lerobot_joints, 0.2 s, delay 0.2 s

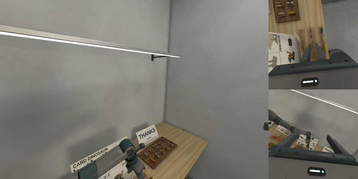R joints 26 47 48 128 -58 89 -16, 396 -361 646, 50 86 -7, 85 -48 21, 128. L joints 56 16 -59 89 -126 87 12, 675 -11 183, 19 -28 -94, -73 -68 6, 22. Torso joints 854. Base. Head 3 11. Camera 149 2 835, 98 4 -20, 4 -100 0
{"right_j1.pos": 26.5, "right_j2.pos": 46.8, "right_j3.pos": 47.6, "right_j4.pos": 127.8, "right_j5.pos": -58.0, "right_j6.pos": 88.8, "right_j7.pos": -16.0, "right_grip.pos": 100, "left_j1.pos": 56.0, "left_j2.pos": 15.7, "left_j3.pos": -58.7, "left_j4.pos": 88.6, "left_j5.pos": -125.7, "left_j6.pos": 86.9, "left_j7.pos": 12.1, "left_grip.pos": 17, "t1.pos": 854.4, "forward.pos": 0.0, "left.pos": 0.0, "turn_left.pos": 0.0, "pan.pos": 2.6, "tilt.pos": 11.3}

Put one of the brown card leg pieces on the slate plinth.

{"right_j1.pos": 26.4, "right_j2.pos": 46.7, "right_j3.pos": 47.6, "right_j4.pos": 127.7, "right_j5.pos": -58.0, "right_j6.pos": 88.8, "right_j7.pos": -16.0, "right_grip.pos": 100, "left_j1.pos": 55.3, "left_j2.pos": 15.6, "left_j3.pos": -61.0, "left_j4.pos": 88.0, "left_j5.pos": -129.0, "left_j6.pos": 86.4, "left_j7.pos": 12.6, "left_grip.pos": 17, "t1.pos": 854.4, "forward.pos": 0.1, "left.pos": 0.1, "turn_left.pos": 0.0, "pan.pos": 2.6, "tilt.pos": 11.3}
